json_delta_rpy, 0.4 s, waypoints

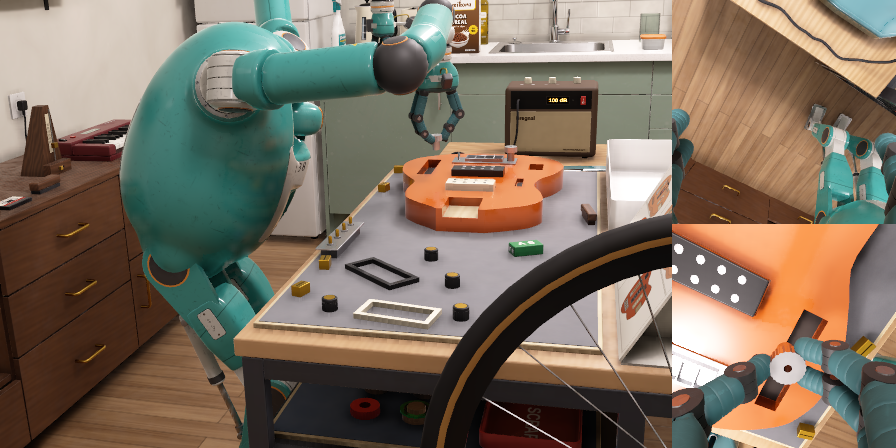R 432 -52 986, 0 0 -100, -94 -35 0, 14, tips 0 -16 145, 12 15 147, -12 16 146. L 289 452 1055, 0 0 -100, 34 -94 0, 126, tips 0 75 145, 12 -74 147, -12 -74 147. Base. Camera 468 -1771 1324, -14 95 -29, 99 13 -4

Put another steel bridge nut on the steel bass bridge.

{"right": {"position": {"x": 31.5, "y": 75.3, "z": -10.9}, "rotation": {"roll": 0.5, "pitch": -0.4, "yaw": 15.7}, "grip": 0.00, "thumb": {"thumb_x": 0.0, "thumb_y": 12.7, "thumb_z": -5.1}, "index": {"index_x": 0.0, "index_y": -10.9, "index_z": -4.0}, "middle": {"middle_x": 0.0, "middle_y": -9.7, "middle_z": -3.7}}, "left": {"position": {"x": 0.1, "y": 0.3, "z": 0.2}, "rotation": {"roll": -0.1, "pitch": -0.1, "yaw": -0.1}}, "base": {"forward": 0.0, "left": -0.2, "turn_left": 0.0}}
